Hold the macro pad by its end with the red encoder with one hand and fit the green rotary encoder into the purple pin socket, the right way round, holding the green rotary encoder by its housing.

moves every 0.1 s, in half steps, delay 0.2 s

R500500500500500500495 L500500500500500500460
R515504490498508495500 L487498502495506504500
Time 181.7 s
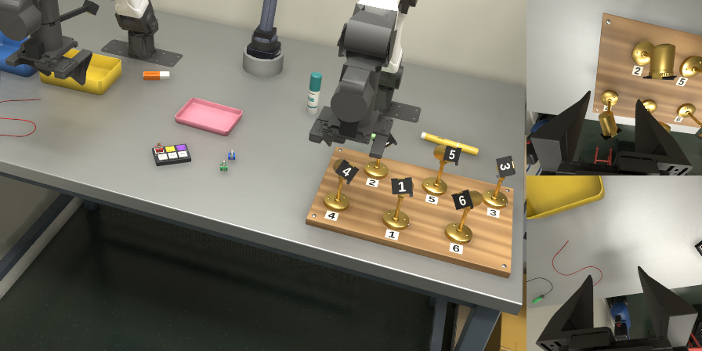C539 R410676536502600502595499469075 L551677490499600501595501470075

R538510473497518489500 L466496509489516512500
R564516453497534480500 L441494516480528521500
R591522434498548470500 L419490519471540528500
R608524423502556462500 L400492520466550534500
R608524423509558462500 L392498523465556535500
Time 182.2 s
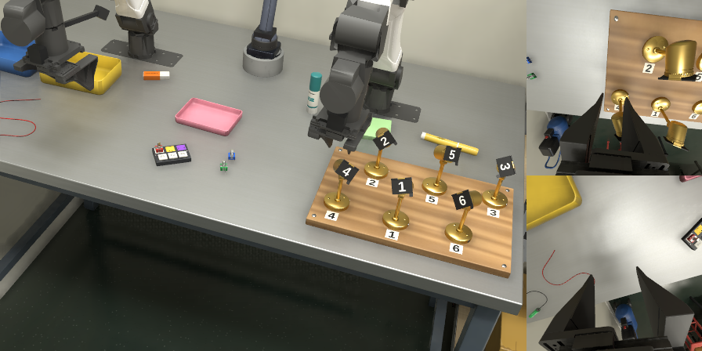C539 R419678531511599500588490454070 L543678492491599494590506458035

R606524423517558461500 L390504526466558536500
R607530426524556461500 L390504531466558536500
R595532435526548464500 L391502532466556536500
R580532446525538470500 L387504532466556536500
R557528458520528479500 L392512530471554532500
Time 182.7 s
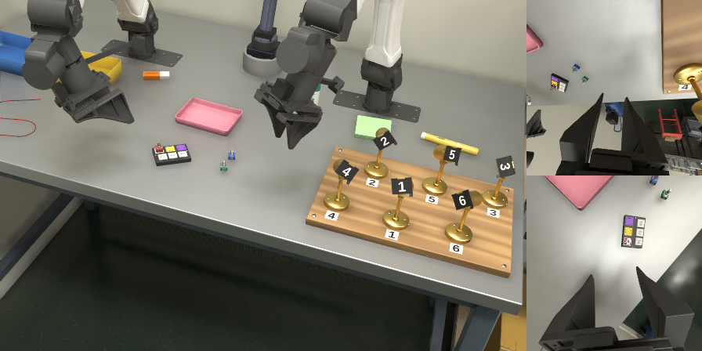C539 R445683515542591501550477416070 L517679498457588480559511420035

R535526474516518488500 L405524528479546525500
R519518483510510494500 L424528522485536519500
R508512489 L444534519492528511500
R507508492499502497500 L464538517494520506500
L479536514499514502500
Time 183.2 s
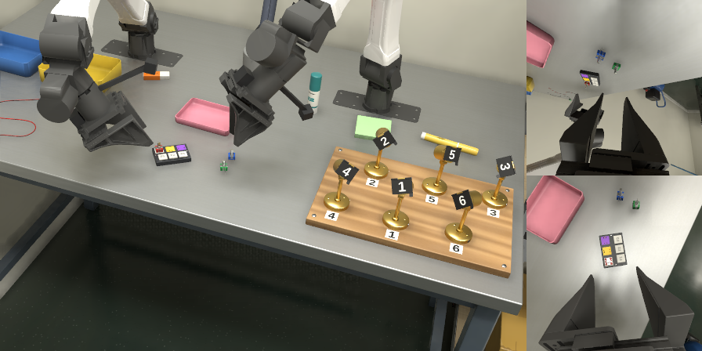C539 R455688508553585505531485406070 L493683503431571485523502403035

L491528509
hold
L497512505500504500500
hold
hold
R504508500504502497500 L497512505
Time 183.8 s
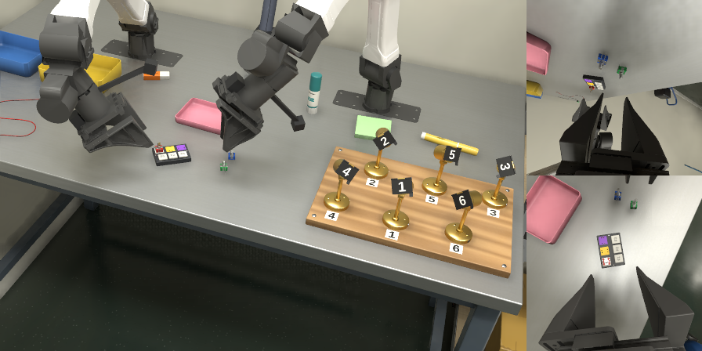C539 R455688508554584503531484406070 L491686504429570488518501402035

R508516502509500500500 L499520497
R514528503514500503500 L502532492499504502500
R514538503520500504500 L502544492500504504500
R515542501522500505500 L506550489500504504500
R511542501522502505500 L506550489
R508540502520502504500 L504544493499504502500
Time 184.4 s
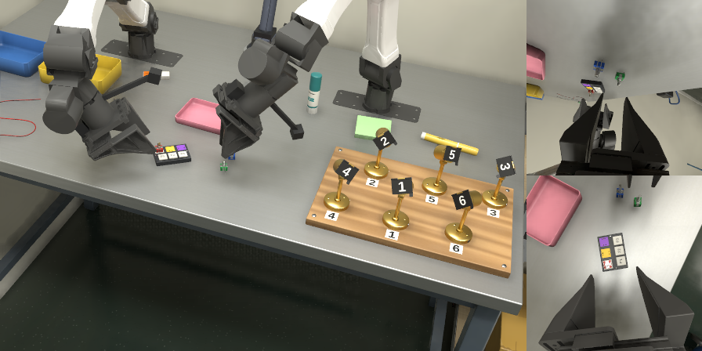C539 R457692508552585511531493405070 L491691503428568489516501401035

R505534503 L498530495499504502500
R505526503508500502500 L495516493
R503516504506500501500
L497508494499502502500
hold
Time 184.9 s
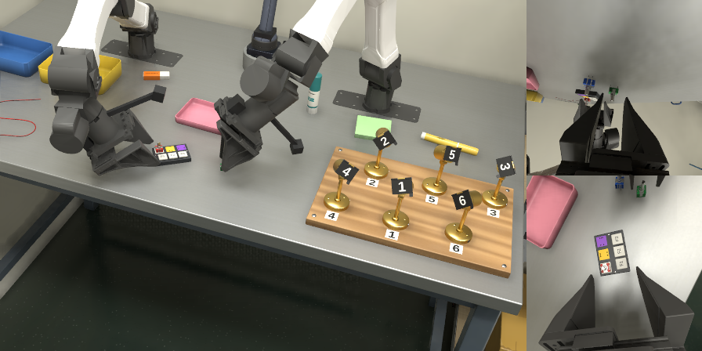C539 R458698508551584518531502405070 L491697501427567489515500401035

hold
R502512501
hold
hold
hold
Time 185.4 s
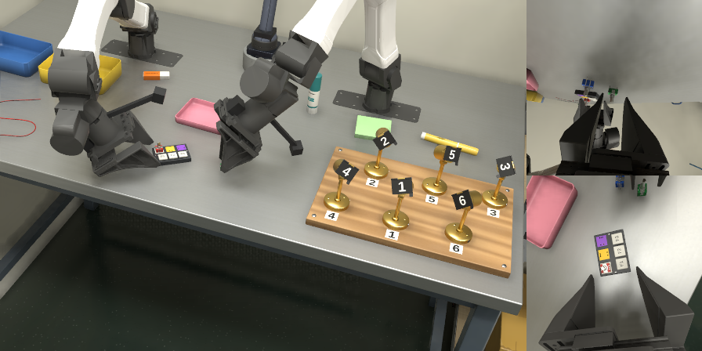C539 R458698509551584519531503405070 L491697501427567489514500401035

R503510499501500498494 L499504502499500497496
R504514497498498495488 L501506507501498494490
R505516498498496495500 L504508509502496492500
R507516499498496495500 L502506513501498494500
L500502509500500496500
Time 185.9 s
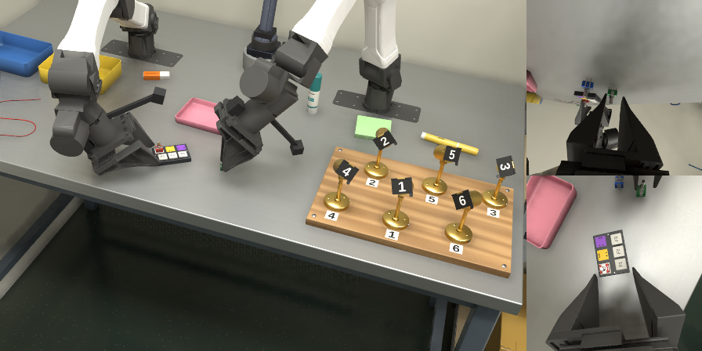C539 R458699508552583518532501405058 L491698502428569489516500401025

hold
R502514501
R502514501501500498493 L501500503501498498493
hold
hold
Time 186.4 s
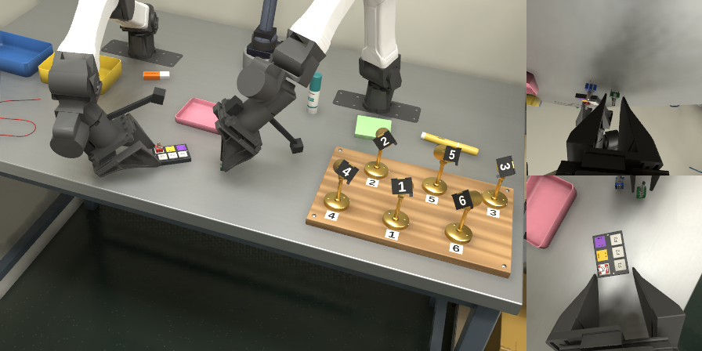C539 R458699508553583518532500405058 L491698503429570489515499401025

L501498503501500498500
R502510501501498498489 L501498503501500498482
R502504501 L499498502500500500500
R500500500502500501500 L498496499
R497506501501500503500 L497496501499502502500
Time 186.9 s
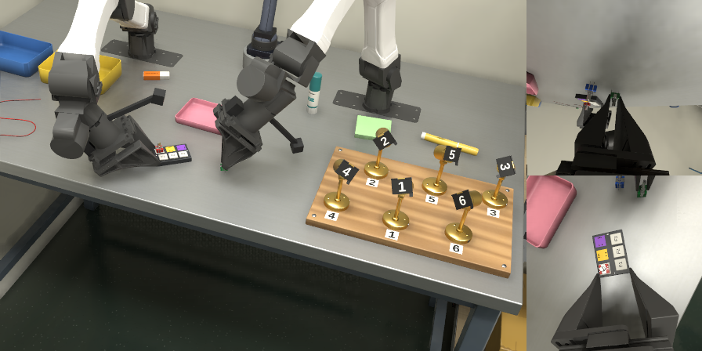C539 R458699508553583518532500405049 L491698502430570488516500401013

R493514501502500505500
R497516501502498505500
R495514502 L497496501
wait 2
R494502499498506504500 L496482500496500503500
R491490500497512501500 L495468497495496504500
R493486501497518501500 L492456498503478499500
R493484501497520501500 L487450502515458493500
R493484501497520501500 L479458509524438486500
R494484499496518500500 L473466512526424482500
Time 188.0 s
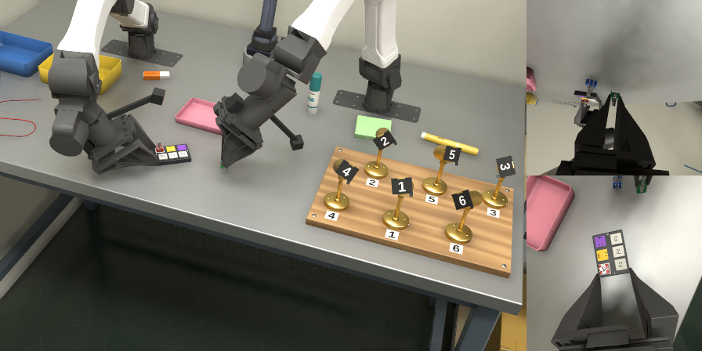C539 R458699508554583514525500403049 L491695503432572484525502403013

R495486497496514500500 L466478516524418481500
R497486496496510498500 L465492518520418479500
L466504525513418480500
R497488496 L469506528505420482500
R497504501501502503500 L466506529495420488500
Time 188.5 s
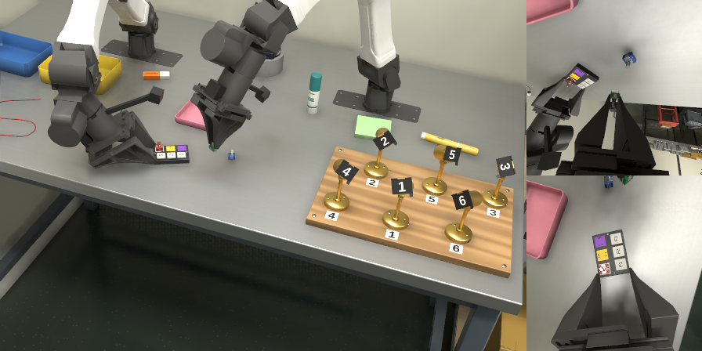C539 R457699509555583509515501401049 L484688506461584463579511440013

R498522504503500506500 L463504526484426491500
R495524504503500506500 L464506524479436493500
L465508522473446495500
L473510520472456496500
L479510518476468498500
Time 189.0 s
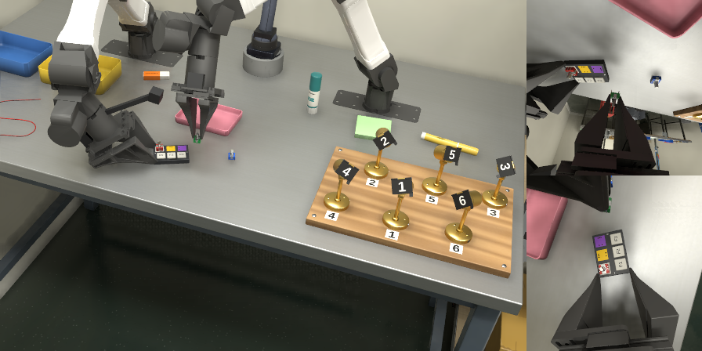C539 R457700509555583509515501401049 L476689512493583444600503492013

L485510515483482498500
L488512509
L492510507496498498500
hold
L496508503
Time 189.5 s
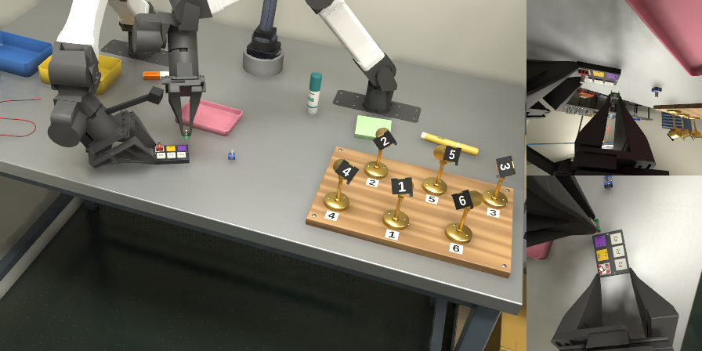C539 R457700509555583509515501401049 L471690515509573432599503516013

hold
L499506502
hold
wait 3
L495512502500498500500
L491518504502496501500
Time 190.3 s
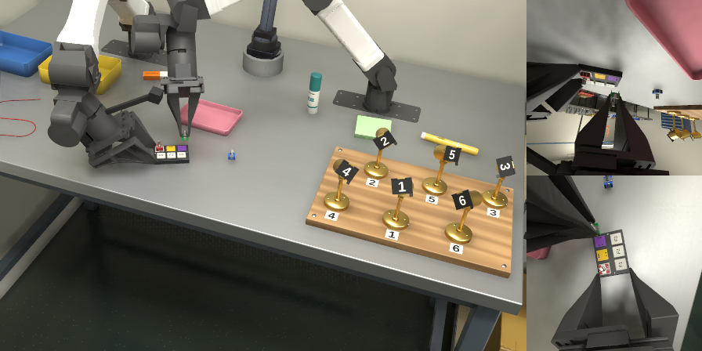C539 R457700509555583509515501401049 L471691516509572432599503516013

L489520503504496502500
L491520504
L492518507504498502500
L492516502
hold
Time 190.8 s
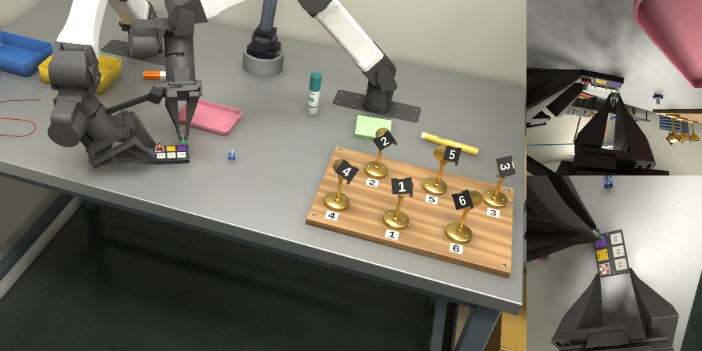C539 R457700509555583509515501401049 L470693516509573433598504518013

hold
L492510502
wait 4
L492508498499498502500
L491506495496498503500
L491508495496498500500
L494512494
L496514495498498499500
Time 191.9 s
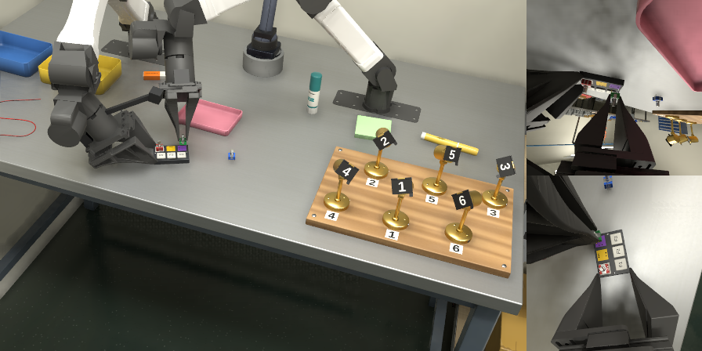C539 R457700509555583509515501401049 L470694516510573432598504519013

L498514499
L498522504502500496500
L502528505503500495500
L502526508503500495500
L503524504
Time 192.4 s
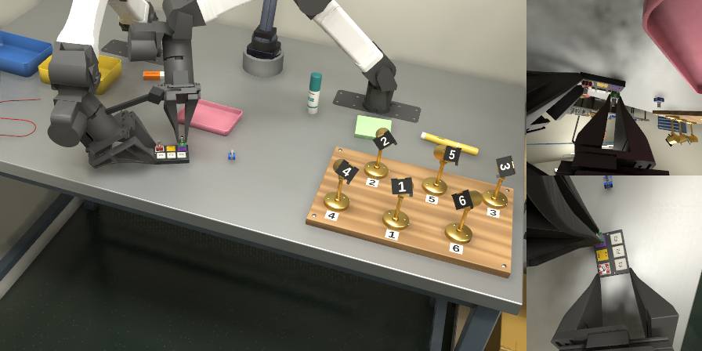C539 R457700509555583509515501401049 L470695515511573432598504520013

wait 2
L507542513508500493500
L512560520515500490500
R494522503 L519578528519500485500
R494522503503498506500 L525594538526502482500
R494522503502498508500 L532608542529502480500
L538624555536502476500
R492522502 L546640562540500472500
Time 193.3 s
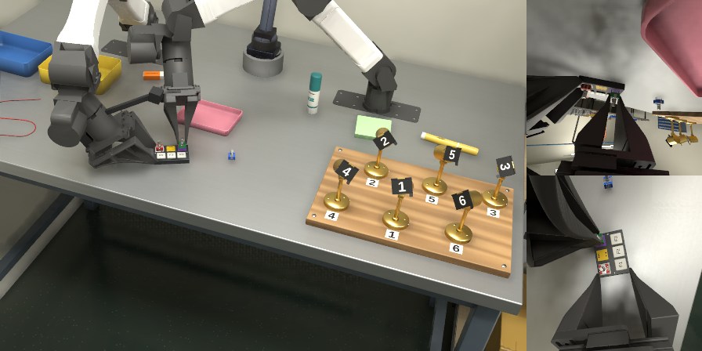C539 R458700510555583509516501401049 L469697516511574433598503519013

L552652572544502469500
R492520502 L556652569546500470500
L553642565543500471500
L541620559536502476500
L528590540527500483500
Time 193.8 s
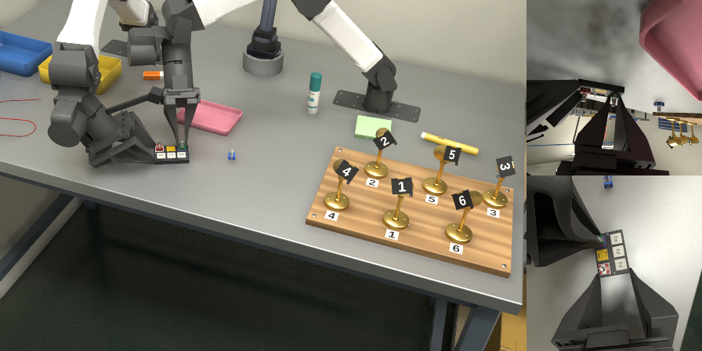C539 R458700509555583509516501401049 L469697515510573432598504519013

L518558526519500490500
L505526516511500497500
R492522502 L497492505501500503500
L490464497494500511500
L491458491493498512500
hold
L489460496494500511500
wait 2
R495510502502500505505 L493476496496500507509
R500498500499500502513 L495488502499500502510
R501498498500500500500 L496490500499500502509
R498494499499500502508 L496486500
R494474499494498503500 L499468497499500506500
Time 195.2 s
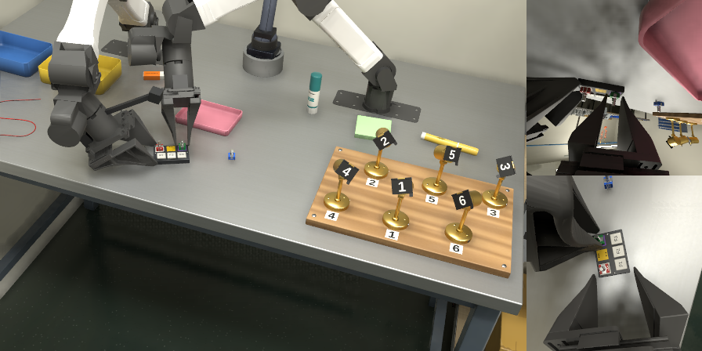C539 R458699510555583509516501401062 L469696516511573432598503519023

R481452497488498505500 L505444496
R469428494484498505500 L518420501501500507500
R453416490481500506500 L532408504500500504518
R443416487478500506500 L545410506
R446424491480500507500 L557428508501500498500
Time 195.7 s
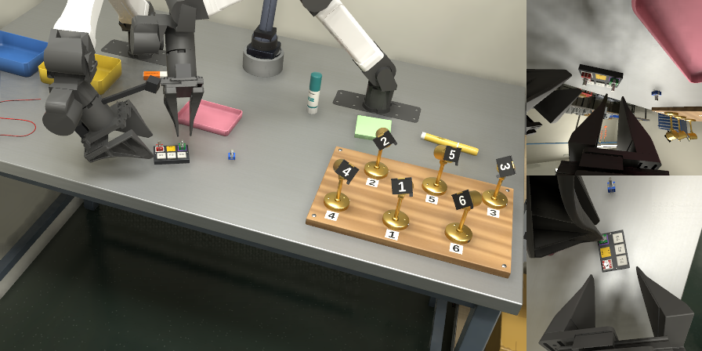C539 R453691509554584505516495401070 L472686515509573432598506519027

R457442495485500506500 L553452506503500495500
R474458497489500503500 L538474505
R485472499 L525488504
L518490505502500496500
L512490502
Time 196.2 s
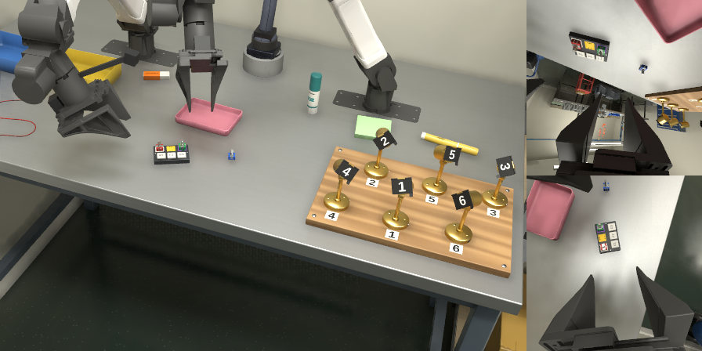C539 R445682508552586497516487402070 L480677517510573432598505520040

L509488500
hold
hold
hold
hold
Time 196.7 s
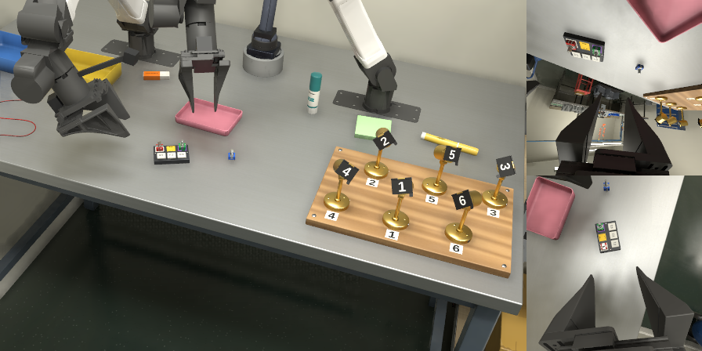C539 R445682508552586497516487402070 L481677517511573433598504520040

hold
hold
hold
hold
hold
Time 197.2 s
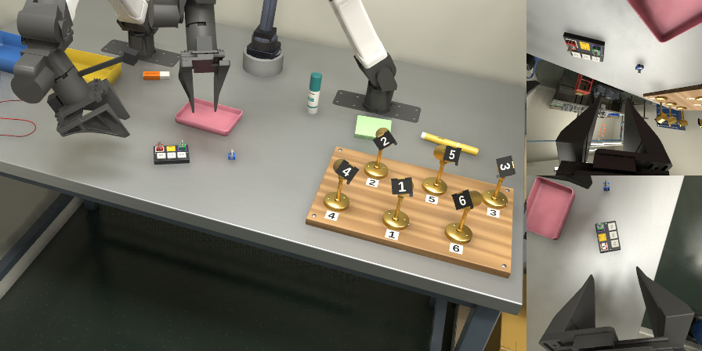C539 R445682508552586497516487402070 L481677517511573433598504520040

done
